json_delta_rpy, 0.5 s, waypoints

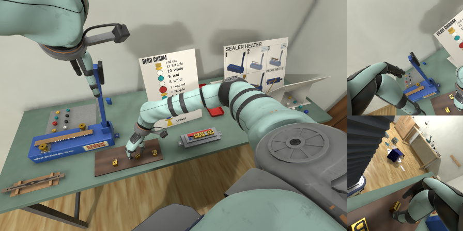R 416 -125 45, 0 0 -100, -8 100 0, 21, tips 12 16 105, 12 63 106, 6 36 62. L 434 -75 426, 0 0 -100, -100 0 0, 81, tips 13 10 103, 18 -89 104, 3 -90 105. Base. Camera 80 -48 661, 52 -40 -76, -59 -81 3

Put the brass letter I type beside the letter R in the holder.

{"right": {"position": {"x": -0.1, "y": -0.3, "z": -12.8}, "rotation": {"roll": 0.0, "pitch": -0.1, "yaw": -0.1}, "thumb": {"thumb_x": 0.1, "thumb_y": 0.3, "thumb_z": 0.0}, "index": {"index_x": 0.0, "index_y": -0.9, "index_z": 0.0}, "middle": {"middle_x": 0.0, "middle_y": 0.0, "middle_z": 0.1}}, "left": {"position": {"x": 0.2, "y": -0.2, "z": 0.0}}, "base": {"forward": 0.1, "left": 0.0, "turn_left": 0.0}}
